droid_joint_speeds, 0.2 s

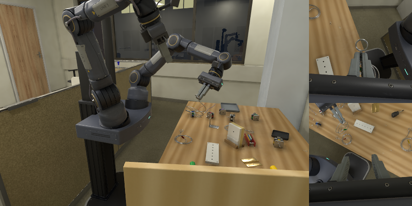R joints 39 -5 24 77 12 95 -44, 385 -301 508, 26 44 -86, 52 -81 -26, 46. L joints -18 51 1 63 24 88 91, 484 -56 298, -44 -56 -70, -89 38 26, 3. Torso joints 512. Base. Camera 563 -948 563, -31 90 -32, 95 32 -2

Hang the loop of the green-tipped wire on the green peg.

[0.01, 0.07, -0.11, 0.12, 0.32, -0.25, -0.48, 0.58, -0.01, 0.28, 0.30, -0.47, 0.45, 0.27, 0.13, 1.00, 0.000, 0.000, 0.000, 0.00]
